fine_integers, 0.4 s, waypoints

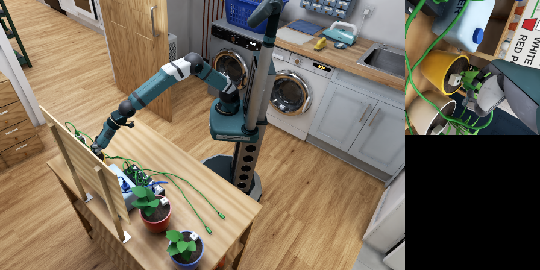R 676 430 163, 80 -12 -58, 1 98 -19, 4, tips 19 33 106, 19 59 108, 7 45 63. Base. Camera 170 1245 1038, 1 -73 -69, -100 -6 4
67592,42998,16267,-891,22014,-2183,369,1885,3331,10604,1882,5904,10767,660,4496,6276,0,0,0

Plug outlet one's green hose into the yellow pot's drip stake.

67781,43109,15687,-882,21370,-1906,62,1910,3469,10523,1948,5436,10499,664,4421,6334,-1,1,0
